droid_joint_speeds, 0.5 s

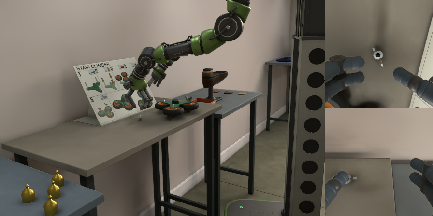R joints 6 14 61 32 -43 70, 662 -291 69, 49 -38 -79, -35 -91 23, 90, tips 0 -54 145, 12 53 146, -12 53 147. L joints -4 15 63 22 -42 146, 602 158 54, 0 1 -100, 89 -45 0, 36, tips 0 27 130, 12 -26 131, -12 -26 131. Torso joints 820. Base. Camera 179 1483 398, 23 -94 -24, -97 -22 -4

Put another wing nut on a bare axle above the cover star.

[-0.01, 0.09, -0.29, 0.13, 0.17, -0.17, 0.29, 0.000, 0.000, 0.000, 0.000, 0.000, 0.000, 0.000, 0.000, 0.000, 0.00, 0.00, 0.00, 0.00, 0.00, 0.00, 0.71, 0.000, 0.000, 0.000, 0.000, 0.000, 0.000, 0.000, 0.000, 0.000, 0.000, 0.000, 0.000, 0.000]
